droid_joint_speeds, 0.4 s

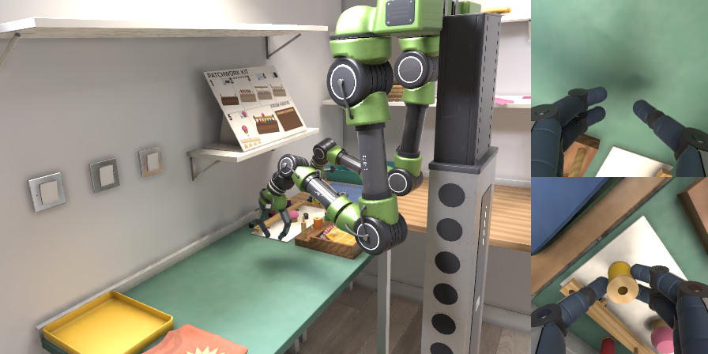R joints 8 0 108 -17 -68 -153, 526 -309 73, 6 0 -100, -84 54 -5, 20, tips 0 -18 145, 12 20 146, -12 18 146. L joints -16 -16 131 -23 -81 -147, 398 173 113, 1 0 -100, 94 35 1, 27, tips 0 23 146, 12 -21 147, -12 -22 147. Torso joints 635. Base. Camera -361 1193 670, 58 -76 -28, -80 -59 -6

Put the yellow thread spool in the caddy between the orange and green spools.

[-0.22, -0.20, 0.29, -0.01, -0.09, -0.02, 0.96, 0.000, 0.003, -0.002, 0.000, -0.001, -0.002, 0.000, 0.000, 0.000, 0.00, 0.00, 0.00, 0.00, 0.00, 0.00, 0.79, 0.000, 0.000, 0.000, 0.000, 0.000, 0.000, 0.000, 0.000, 0.000, 0.000, 0.000, 0.000, 0.000]
